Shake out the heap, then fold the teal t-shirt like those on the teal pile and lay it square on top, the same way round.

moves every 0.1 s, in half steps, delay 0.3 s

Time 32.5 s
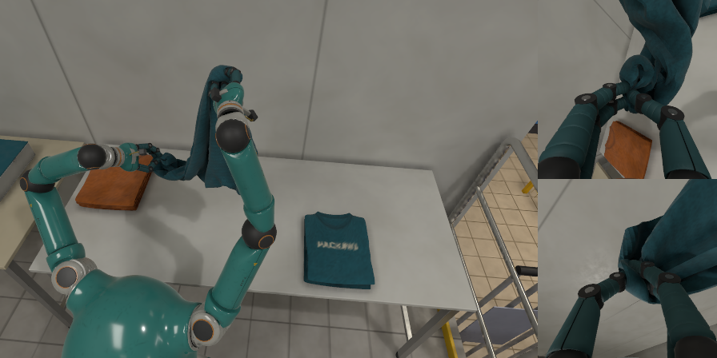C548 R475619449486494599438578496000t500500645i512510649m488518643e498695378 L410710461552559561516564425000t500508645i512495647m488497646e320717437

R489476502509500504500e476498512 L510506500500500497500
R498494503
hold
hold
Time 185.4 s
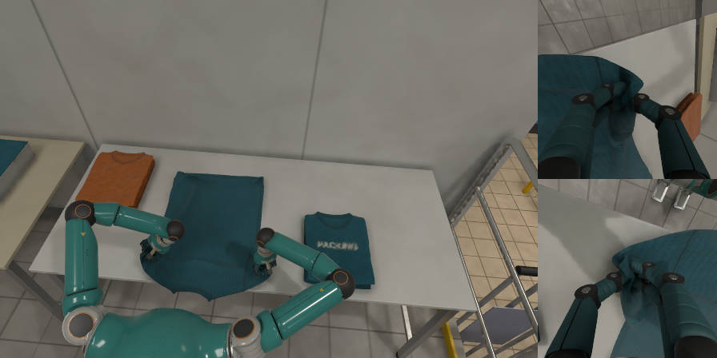C548 R506821417500600499403500475000t500496645i512509647m488509646e563754370 L387806426439579505429442540000t500505645i512493646m488491645e357725411

L485476504500500503500
L490486503
L497496500
hold
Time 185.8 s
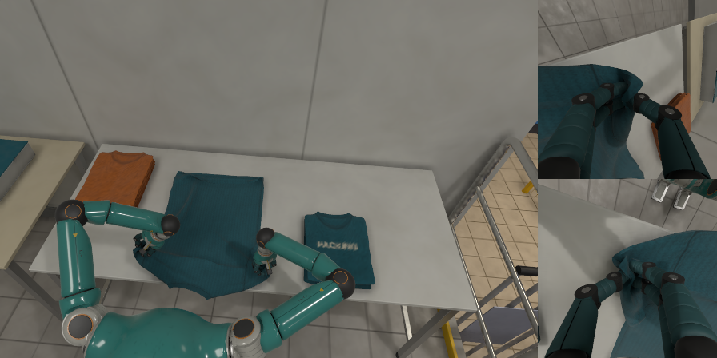C548 R506821416500600499403500475000t500496645i512509647m488509646e563754370 L383799426437577506431440540000t500505645i512493646m488491645e354722409

hold
hold
hold
hold
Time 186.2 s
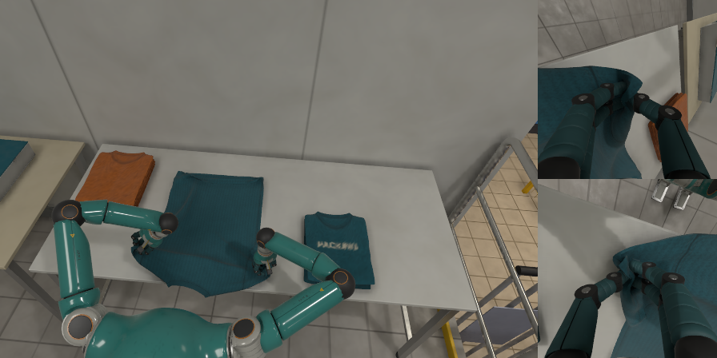C548 R506821417500600499403500475000t500496645i512509647m488509646e563754370 L382797427436577506431440540000t500505645i512493646m488491645e353722408

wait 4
L496500502501500506500
L492502501502500511500
L490506503501500516500e529492504
L490508503501500518500e545486503
L493508503502500521500e544494507
L494512501502502521500e542510513
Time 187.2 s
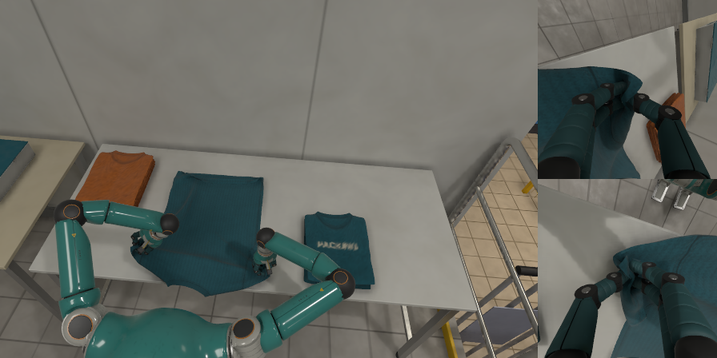C548 R506821417500600499403500475000t500496645i512509647m488509646e563754370 L380798427432573506434436540000t500505645i512493646m488491645e357721409

L496516502502502521500e544514515
L497516500502500521500e552508510
L501518498502500521500e556506508
L504520498503500517500e549512508
